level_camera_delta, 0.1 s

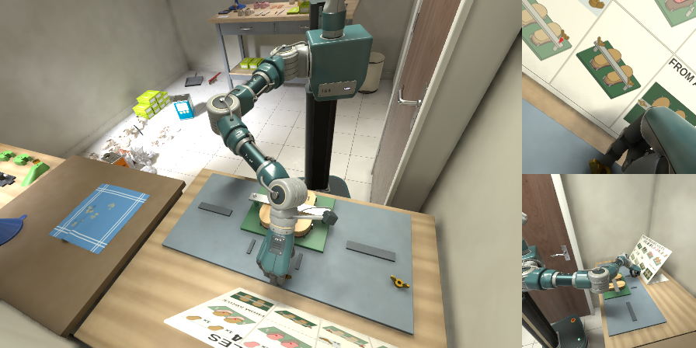R -16 620 260, 0 100 0, -38 0 -93, 5, tips 15 33 124, 15 61 126, 6 44 73, -10 40 65, -21 39 59. Base. Camera 647, -8 70 71, 99 12 0

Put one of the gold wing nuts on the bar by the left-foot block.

R501474501500499500495t500507498i502490498m500500497r500500497l501501497 B500500500
